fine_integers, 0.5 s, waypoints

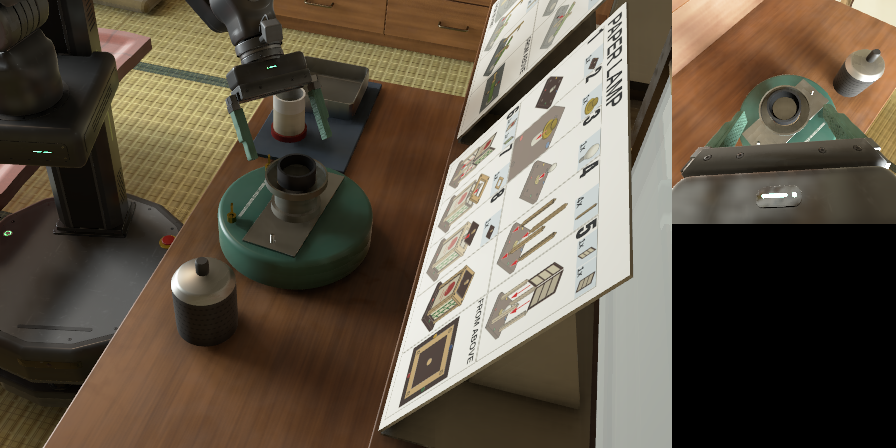R 382 527 171, 60 35 -72, 50 -87 0, 110. Camera 1293 582 849, -74 2 -68, -2 100 5
38168,52651,17055,-26506,-7099,-10652,11000

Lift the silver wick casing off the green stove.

38911,53110,15570,-26496,-7086,-10745,10983
